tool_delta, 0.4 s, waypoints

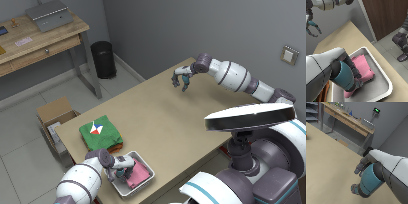R 103 1139 1276, -10 99 -4, -68 -4 73, 35, tips 22 30 153, 30 86 154, 6 86 155. L -195 1245 746, -4 100 -2, -78 -4 -62, 0, tips 23 -39 154, 28 -59 153, 6 -57 153. Base. Camera 1307, -4 70 71, 100 5 0

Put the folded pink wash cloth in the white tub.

R500500500500500499500t500500500i500500500m500500500 L501515515498501500500t500480494i501508496m500502498 B500500500
